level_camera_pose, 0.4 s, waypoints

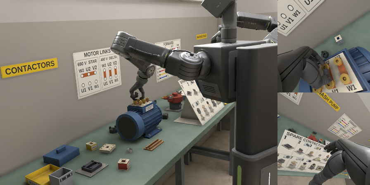R 443 167 1618, 0 100 0, -50 0 86, 81, tips 13 -10 103, 18 89 104, 3 90 105, -11 90 102, -24 88 86. L -27 410 1507, 16 98 -6, 92 -17 -34, 5, tips 17 -27 90, 15 -53 93, 5 -37 57, -8 -33 51, -18 -33 46. Base. Camera 599, -2 23 97, 100 7 0
R611542654500600500450500586081t500500500i500500500m500500500r500500500l500500500 L493603627516598494592483466005t500500500i500500500m500500500r500500500l500500500 B500500500

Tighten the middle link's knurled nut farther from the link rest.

R611542655 L493603627514599491582483446000t500482489i505522484m500500497r500500497l500500497
